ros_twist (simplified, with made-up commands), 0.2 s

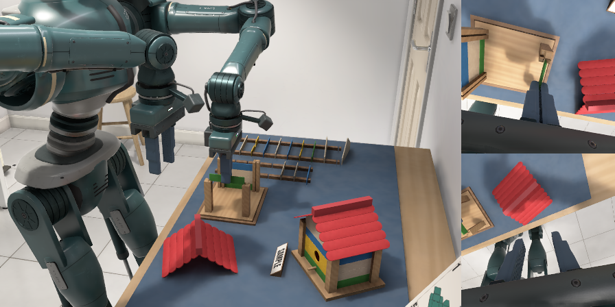R 356 -211 1079, 0 0 -100, 0 -100 0, 40. L 396 -10 954, -1 1 -100, 17 -99 -1, 1. Base. Camera 813 -945 1513, -36 82 -44, 92 39 -1

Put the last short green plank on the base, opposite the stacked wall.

right_twist: {linear: {x: 0.000, y: 0.000, z: 0.000}, angular: {x: 0.00, y: 0.00, z: 0.00}}
right_gripper: {position: 0.040}
left_twist: {linear: {x: -0.001, y: -0.001, z: -0.056}, angular: {x: 0.00, y: 0.00, z: 0.00}}
left_gripper: {position: 0.000}
cmd_vel: {linear: {x: 0.000, y: 0.000}, angular: {z: 0.00}}
